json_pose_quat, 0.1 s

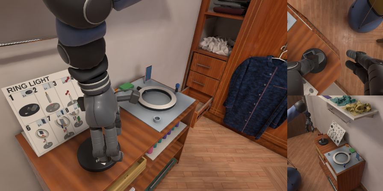R 656 119 262, -7 -17 -98, -75 66 -6, 56, tips 0 -40 176, 15 38 178, -15 39 178. Base. Camera 396 278 617, 60 -58 -56, -66 -75 7
{"arm": {"position": [0.656, 0.119, 0.262], "rotation": [0.069, 0.410, -0.907, 0.064], "gripper": 0.056, "thumb": [0.000, -0.040, 0.176], "index": [0.015, 0.038, 0.178], "middle": [-0.015, 0.039, 0.178]}, "base": [0.000, 0.000, 0.000]}

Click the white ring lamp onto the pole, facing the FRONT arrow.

{"arm": {"position": [0.695, 0.072, 0.243], "rotation": [0.068, 0.290, -0.952, 0.068], "gripper": 0.049, "thumb": [0.000, -0.035, 0.176], "index": [0.015, 0.034, 0.177], "middle": [-0.015, 0.035, 0.178]}}
